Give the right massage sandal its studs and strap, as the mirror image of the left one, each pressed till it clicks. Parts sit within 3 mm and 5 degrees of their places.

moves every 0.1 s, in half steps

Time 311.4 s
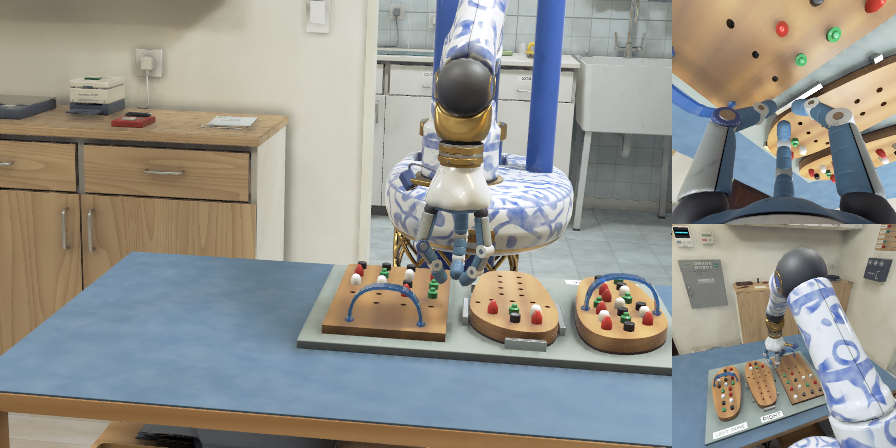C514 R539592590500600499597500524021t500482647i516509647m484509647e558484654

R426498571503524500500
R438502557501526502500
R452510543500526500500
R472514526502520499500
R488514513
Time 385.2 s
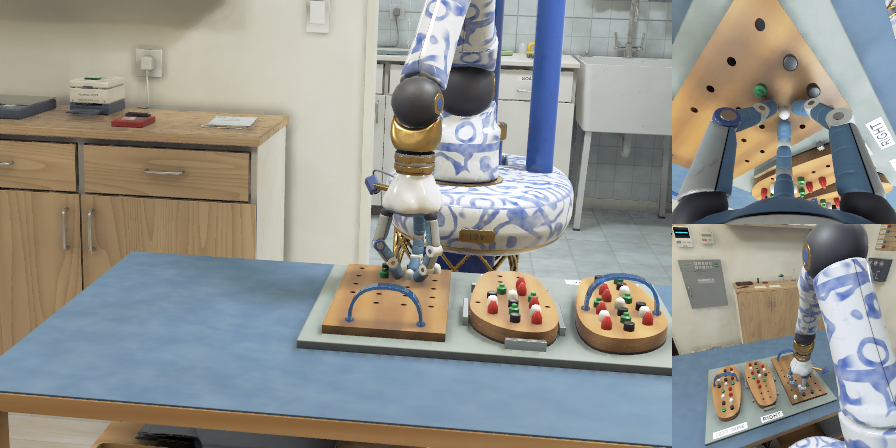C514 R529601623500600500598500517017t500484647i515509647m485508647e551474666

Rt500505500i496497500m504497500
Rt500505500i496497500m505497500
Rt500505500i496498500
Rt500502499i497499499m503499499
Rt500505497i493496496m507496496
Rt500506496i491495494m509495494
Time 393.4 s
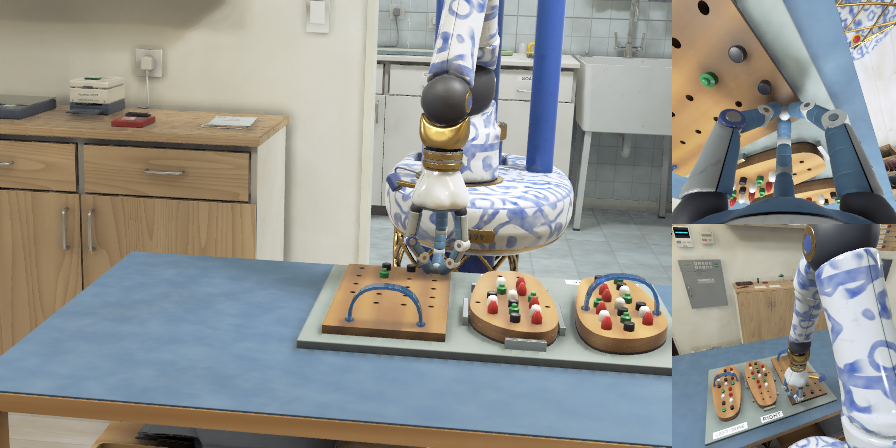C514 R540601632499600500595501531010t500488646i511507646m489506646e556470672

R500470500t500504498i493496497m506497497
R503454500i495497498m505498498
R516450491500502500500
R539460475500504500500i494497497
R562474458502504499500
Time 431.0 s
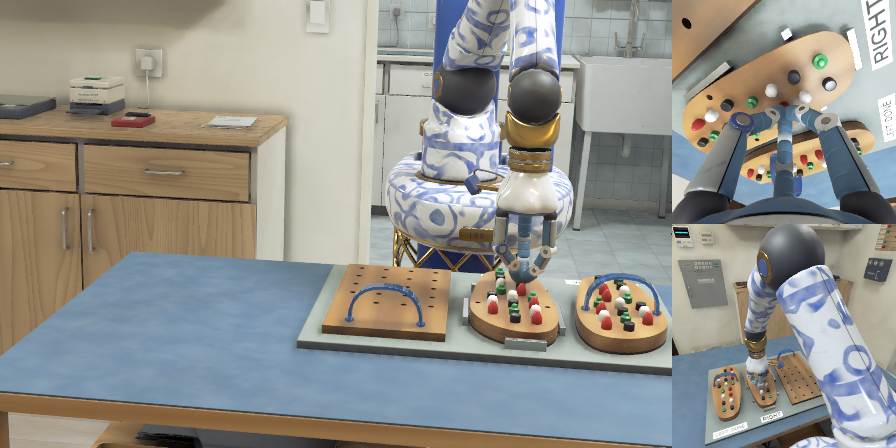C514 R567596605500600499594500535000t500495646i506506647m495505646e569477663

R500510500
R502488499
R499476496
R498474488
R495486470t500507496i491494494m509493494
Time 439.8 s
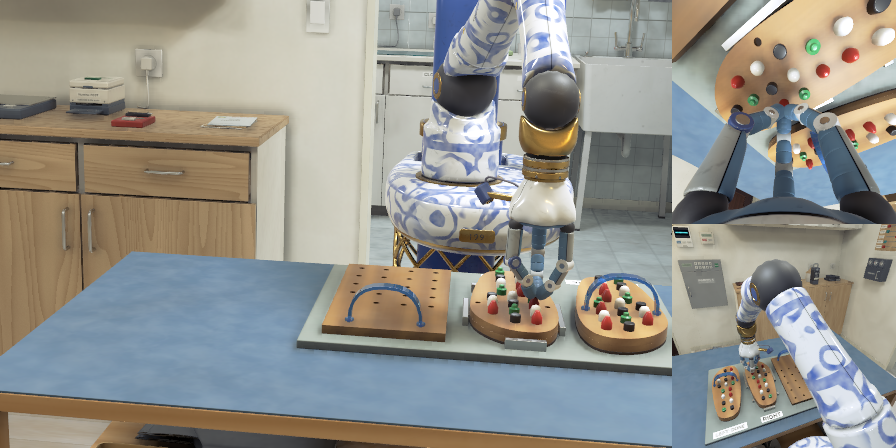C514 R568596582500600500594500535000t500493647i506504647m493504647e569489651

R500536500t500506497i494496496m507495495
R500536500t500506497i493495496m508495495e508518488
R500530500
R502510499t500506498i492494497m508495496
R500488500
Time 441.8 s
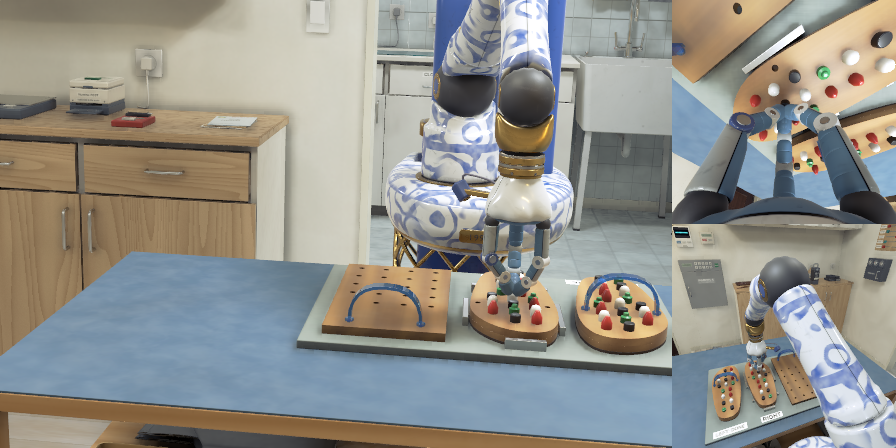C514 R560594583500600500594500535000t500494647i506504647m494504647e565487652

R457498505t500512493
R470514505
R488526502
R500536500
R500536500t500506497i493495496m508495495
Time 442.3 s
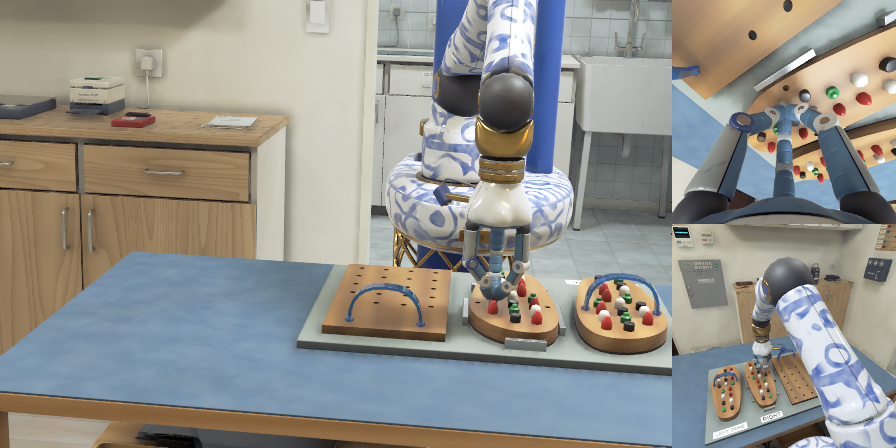C514 R554596584500600499594500535000t500495647i506504647m494504647e563488651

R499536498t500507497i492494495
R499532498
R499510498
R500488497
R500478494
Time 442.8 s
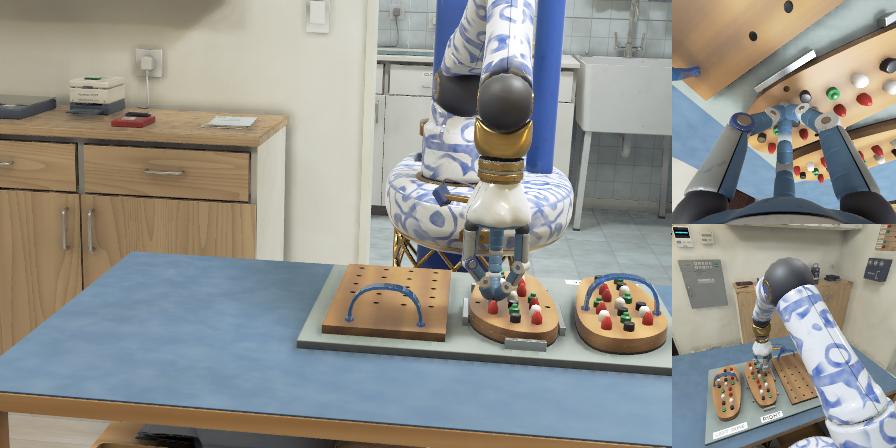C514 R554596584500600500594500535000t500495647i506505647m493505647e563488651

R499474490
R497484471t500508496i490493495m510493494
R494498455i489493494m511493494
R496516464t500509495i488492493m512492493
R498530486t500510495i487491492m513492492
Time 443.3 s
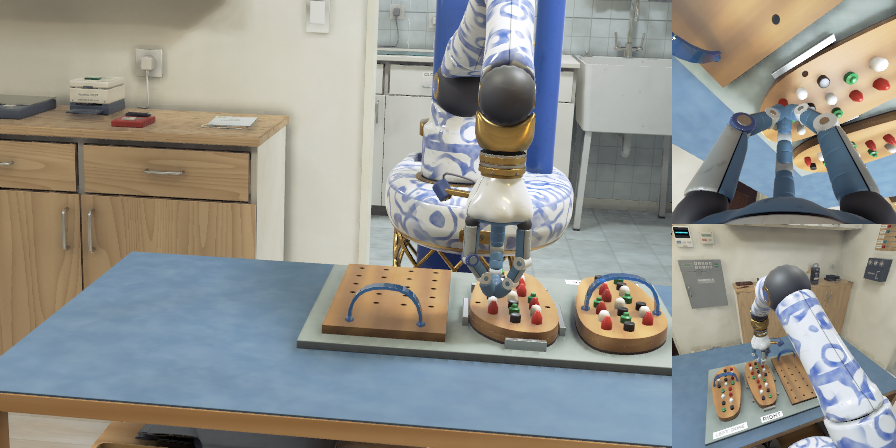C514 R553594577500600500594500535000t500494647i506504647m494504647e562492648

R499538498t500511494i486491491m514491491
R500538500t500509495i489493493m512493493
R500538500t500506497i493494496m508493495
R500532500
R500510500
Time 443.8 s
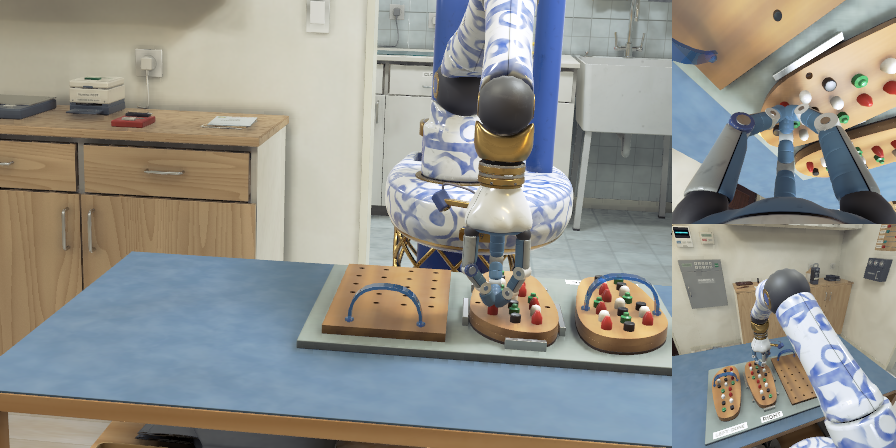C514 R553596577500600499594500535000t500495646i505505647m496506647e561493647

R500490500
R500480500
R500478500i492495495
R500486500t500508496i490494494m508493494e507494502
Rt500509495i489493493m510492493
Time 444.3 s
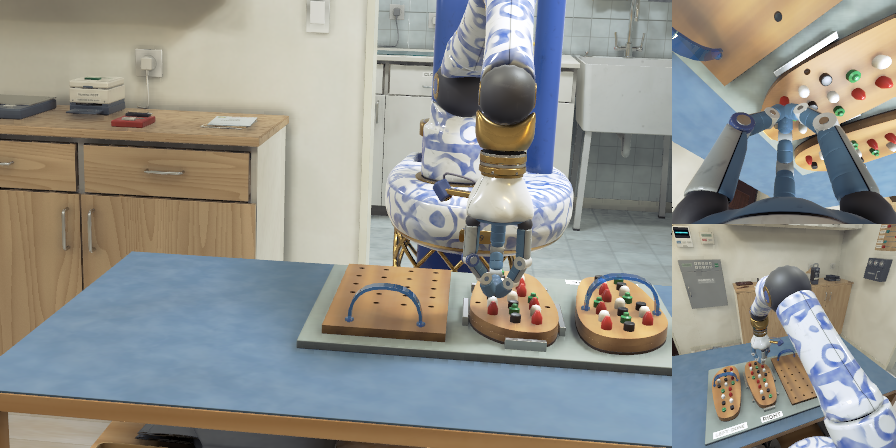C514 R553593576500600500594500535000t500494647i506504648m495505647e562492648

Rt500510495i488493492m511492492
Rt500511494i487492491m512491491
Ri486491491m513491491
Rt500512493i485491490m514490490
Rt500506497i492495496m507494496
R500498503t500504498i495497497m504496497
hold
R500498500i494497497
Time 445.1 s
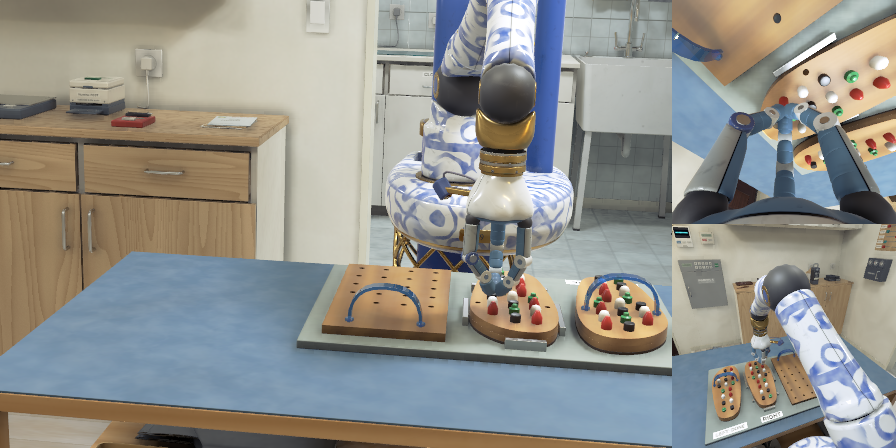C514 R553592577500600500594500535000t500494647i507504648m494505647e562491648

hold
Rt500504498
R514500498m504495497
R542500494i495497497
R546510492
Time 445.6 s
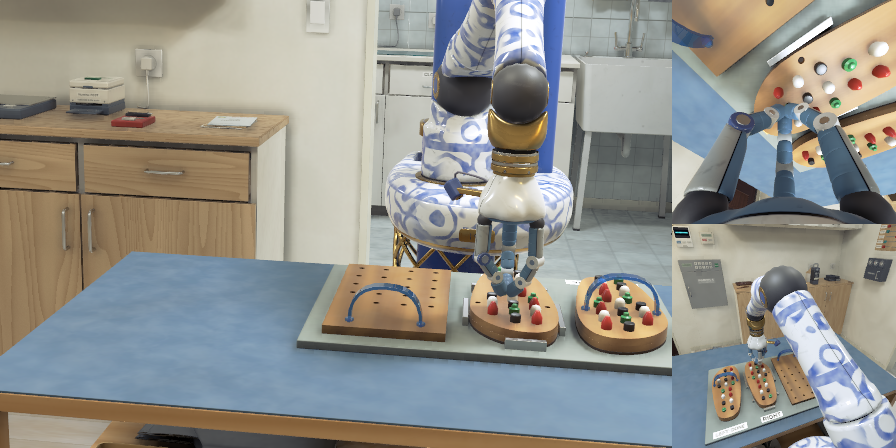C514 R558592576500600500594500535000t500493647i507504648m494505647e564492648

R526526496
R507538499i495498497
R500540500t500504497
R500534500t500505497i494497497m507494496
R502532499t500506497i492496496m507495496
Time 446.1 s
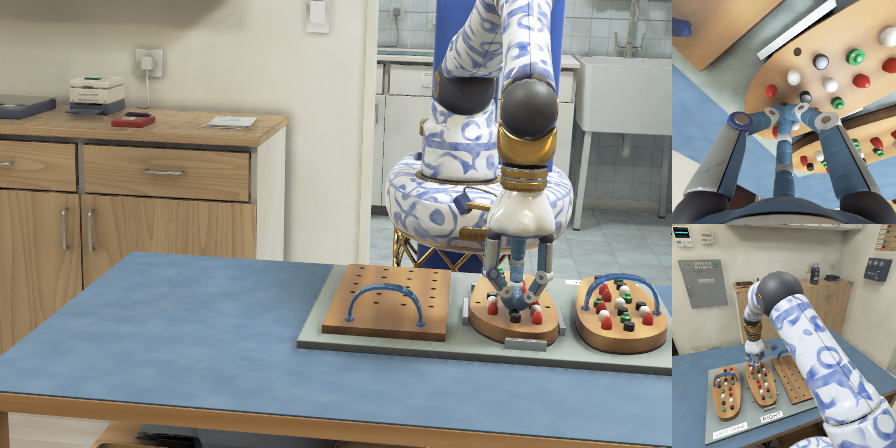C514 R560597576500600499594500535000t500494646i506504646m494504646e565494646

R502520499
R502496499i492496497
R502480499
R507474499i492495497m508494496
R519478497t500508497i492495496m509494495
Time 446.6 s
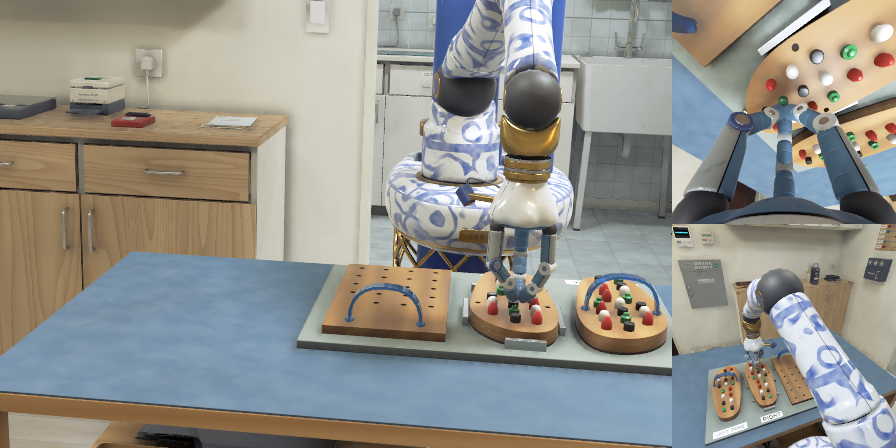C514 R561593575500600500594500535000t500494647i505504647m494504647e565493647

R537490495t500509496i490494494m511493494
R537506495t500510495i489493493m512493493
R521522498t500511494i487492491m513492491
R504532499t500512494i486492491m514491491
R500538500t500513493i485491490m515491490e507518489
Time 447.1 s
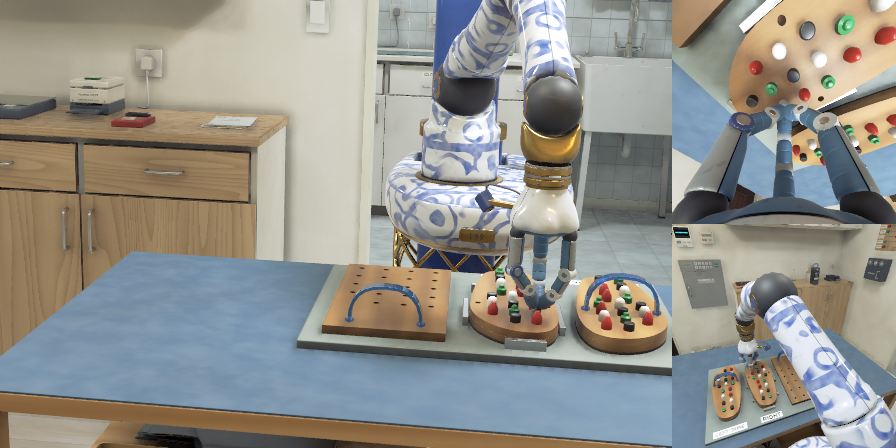C514 R567596575500600500594500535000t500494647i505504646m494504647e568495646

R499538498t500511494i488492492m513492491e507520489
Rt500512493i487492492m515491490
R500522497t500508496i492495497m509494494
R500498497t500507497i493495498m508495495
R499482496
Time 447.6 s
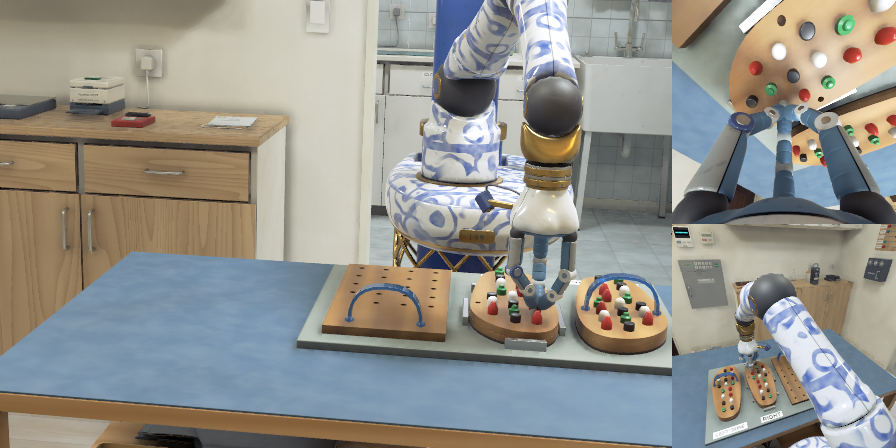C514 R567596575500600500594500535000t500494647i506504647m494504647e569495646

R499474493t500508496i491494496m510494494
R496478480t500509495i490493494m511493493
R493492461t500510495i488493493m512493493
R494508458t500511494i487492492m513492492
R496524477t500512494i487491491m514491491
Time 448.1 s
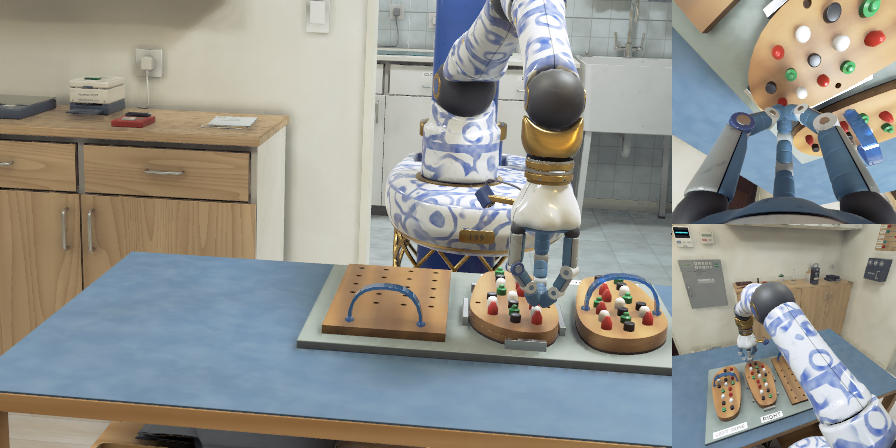C514 R566594567500600500594500535000t500494647i505504647m494504647e568499643

R499534493t500512493i486491490m515491490
R500538500t500513493i485491490
R500536500t500507497i492494496m508494495
R500536500
R502522499
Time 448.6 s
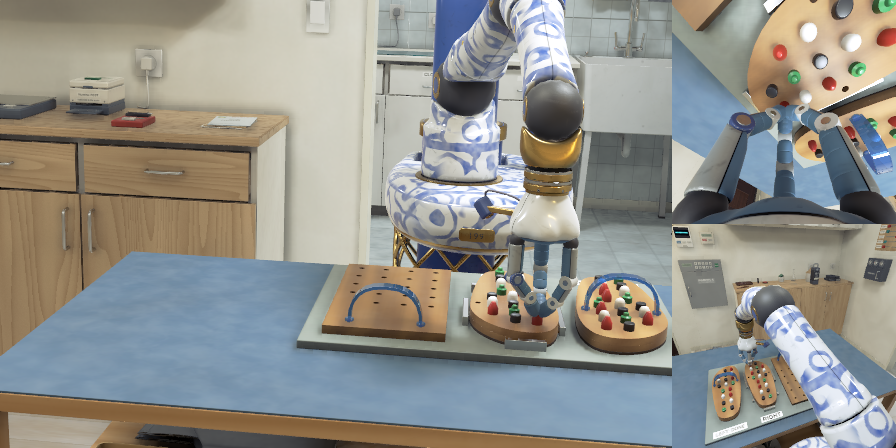C514 R566596567500600499594500535000t500495646i505505647m495504647e567502642

R500498500
R497482500
R493476501
R480478504t500508496i491494495m509494495
R463490505t500509495i490493493m510493494
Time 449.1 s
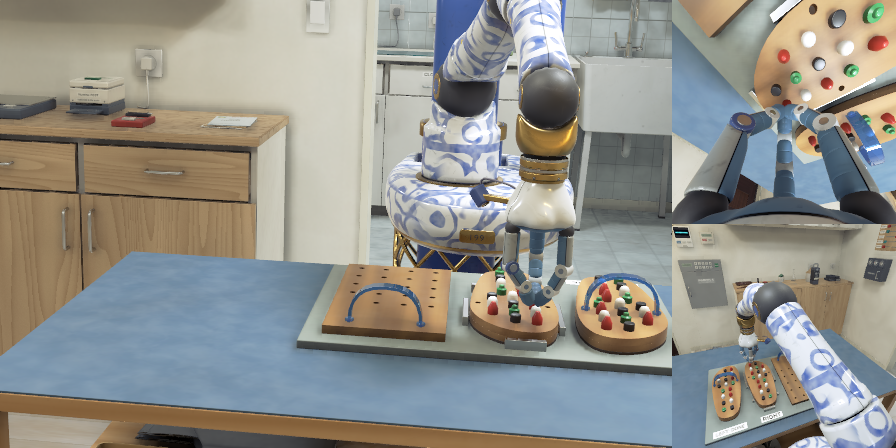C514 R563592568500600500594500535000t500494647i506504648m494504647e566500643

R460508505t500510495i489492493m511493493
R479528502t500510494i488492492m512492492e496510493
R496540501t500512494i486491491m514491491e505518488
R502542499t500513493i485490490m515491490e505520488
R500538500t500507497i492495496m508495496
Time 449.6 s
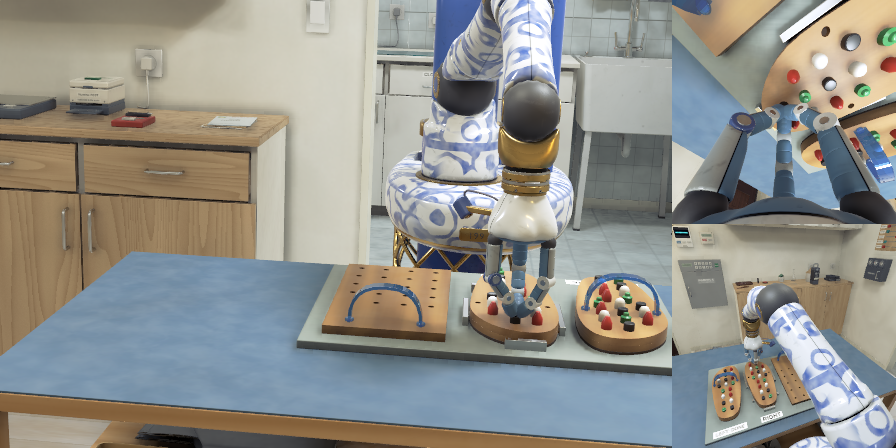C514 R559597568500600499594500535000t500494647i505503646m494504647e565501642

R499536498
R499524498t500508496i491494496m510494494
R499500498t500509495i490493495m511493493
R500478500t500510495i489493494m512492492
R500458500t500511494i487492492m513492491
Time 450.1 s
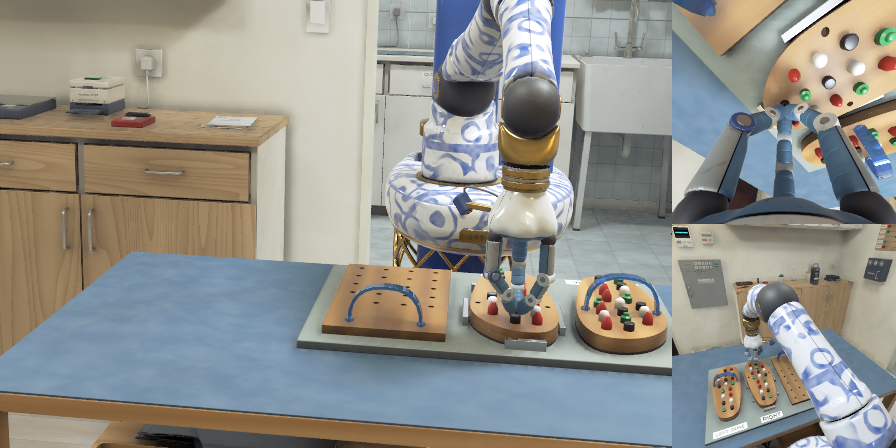C514 R559594568500600500594500535000t500494647i506504647m494504647e564500643

R501456502t500512493i486491491m514491490
R500478500t500513493i485490490m515490490
hold
hold
hold
R500494500t500510495i488492493m512492493
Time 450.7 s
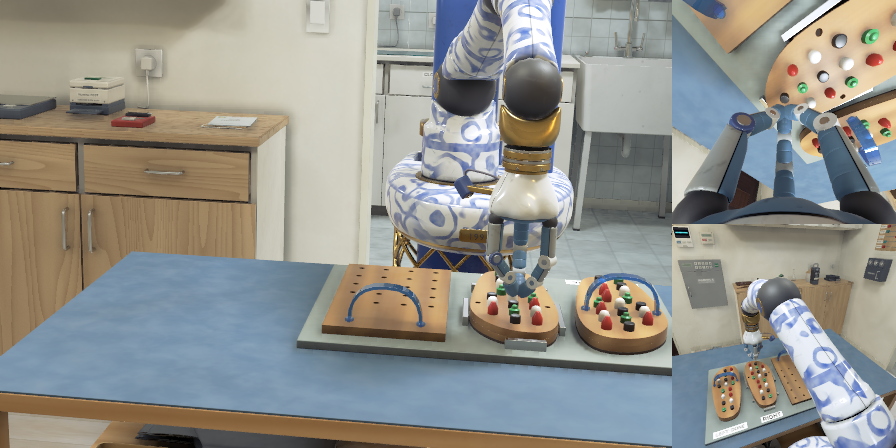C514 R559590568500600500594500535000t500494647i506504647m494504647e564498644

R500488500t500504498i495497498m505496497
Ri495497497
R500496500
Rm505496496
Ri495497497
Rt500503498i496498498m504496497
Rt500485504i511507504m489505504
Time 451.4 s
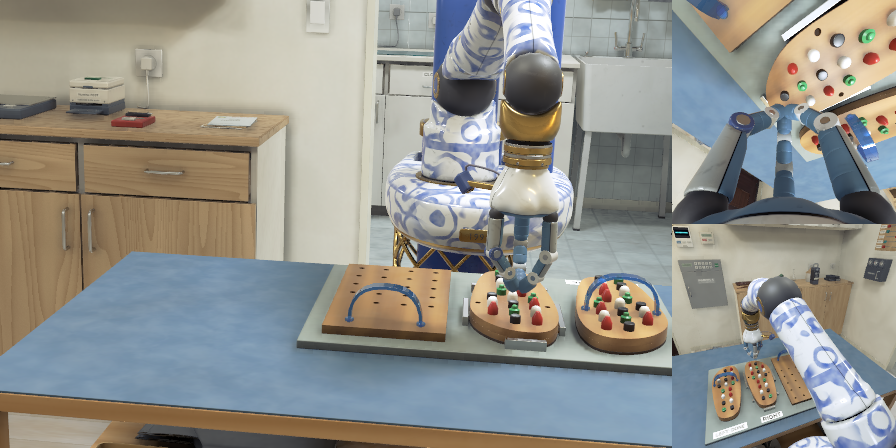C514 R559588568500600500594500535000t500493648i506505647m493504647e564497644

Rt500453507i539523507m461521507
Rt500432500i558533501m443533501
Rt500442495i550528497m450529497
Rt500472494i531517493
Rt500488496i516509494m484509494
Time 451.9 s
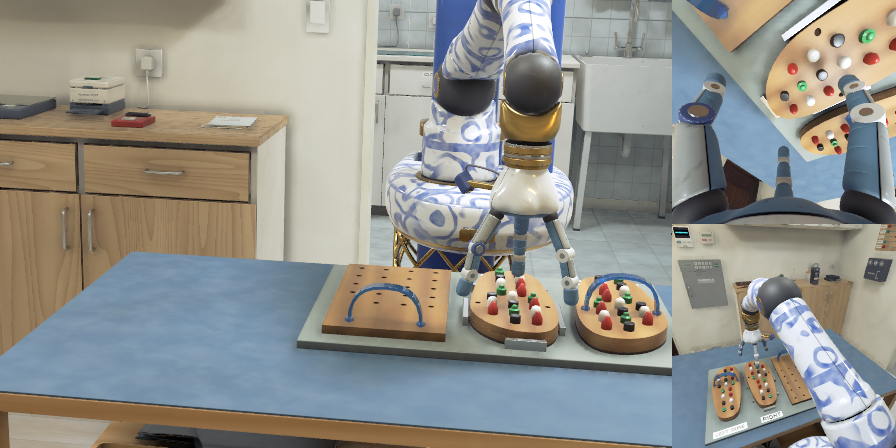C514 R559588568500600500594500535137t500422649i566538649m434538650e564497644

Ri507504497
hold
Rm499501499
R500498500500502500500t500505500i498499500m502499500
R498492501499514498500t500505500i496497500m505498500
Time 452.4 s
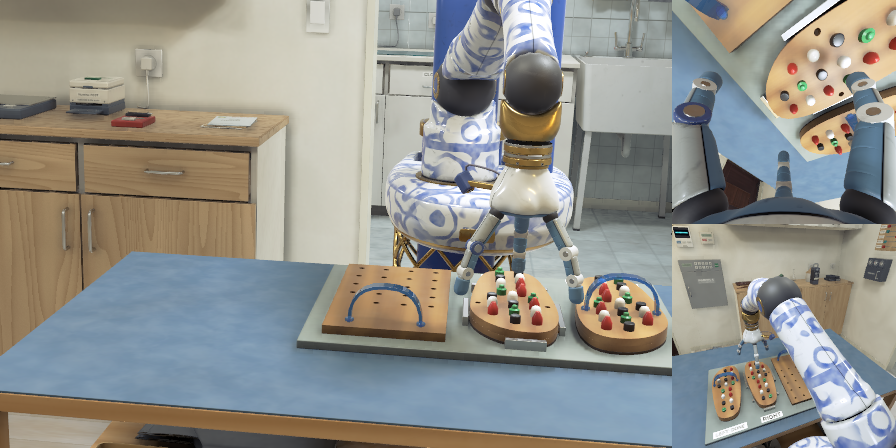C514 R559588568500600500594500533142t500421647i569540647m430540647e564497644

R496484501496524498500
R487476500496530498500t500503499i497498499m504498499
R476470499496530498500i497498500m504498500
R459476498495530497500t500503500i497498500
R445484497495532497500i499500500m501500500
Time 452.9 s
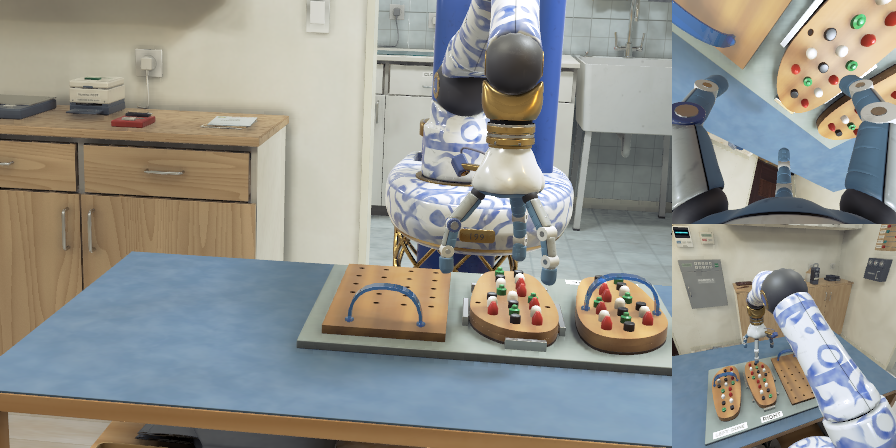C514 R553582568502600495600499507131t500426647i564537647m437537647e563493647

R435492495494532500500t500502501i495497501m506497501
R434498493494530500500t500501500i499499500m501499500
R434500496496530498500t500502501i497498501m503498501
R432500494496530498500t500507501i492495501m508495501e481508496
R432500494493530498500t500501500i499500500m501499500
